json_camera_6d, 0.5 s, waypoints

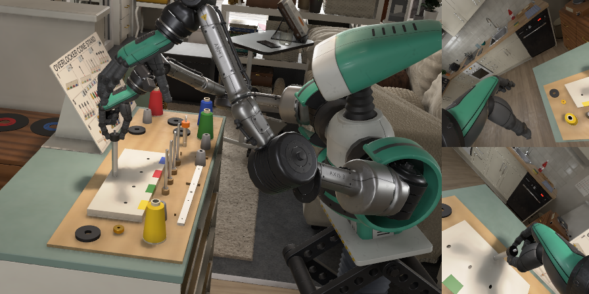R -279 -33 1454, -8 90 42, -99 -2 -15, 11, tips 15 28 125, 16 62 125, 7 45 69, -10 41 62, -22 40 56. L -161 -97 1057, -8 90 43, 99 1 17, 96, tips 15 12 123, 21 -106 124, 4 -106 125, -13 -107 122, -28 -104 102. Base. Camera 1627, 8 -90 -43
{"right": {"position": [-0.279, -0.033, 1.454], "rotation": [0.125, 0.427, -0.895, -0.989, -0.016, -0.146], "gripper": 0.011, "thumb": [0.015, 0.028, 0.125], "index": [0.016, 0.062, 0.125], "middle": [0.007, 0.045, 0.069], "ring": [-0.010, 0.041, 0.062], "little": [-0.022, 0.040, 0.056]}, "left": {"position": [-0.161, -0.097, 1.057], "rotation": [-0.149, -0.435, 0.888, 0.986, 0.005, 0.168], "gripper": 0.096, "thumb": [0.015, 0.012, 0.123], "index": [0.021, -0.106, 0.124], "middle": [0.004, -0.106, 0.125], "ring": [-0.013, -0.107, 0.122], "little": [-0.028, -0.104, 0.102]}, "base": [0.000, 0.000, 0.000]}

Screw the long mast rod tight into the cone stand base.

{"right": {"position": [-0.279, -0.033, 1.454], "rotation": [0.125, 0.427, -0.895, -0.989, -0.016, -0.145], "gripper": 0.011, "thumb": [0.001, 0.030, 0.124], "index": [0.029, 0.063, 0.125], "middle": [0.007, 0.045, 0.069], "ring": [-0.010, 0.041, 0.062], "little": [-0.021, 0.040, 0.056]}, "left": {"position": [-0.160, -0.097, 1.057], "rotation": [-0.149, -0.435, 0.888, 0.986, 0.005, 0.168], "gripper": 0.096, "thumb": [0.015, 0.012, 0.123], "index": [0.021, -0.106, 0.124], "middle": [0.004, -0.106, 0.125], "ring": [-0.013, -0.107, 0.122], "little": [-0.028, -0.104, 0.102]}, "base": [0.000, 0.000, 0.000]}
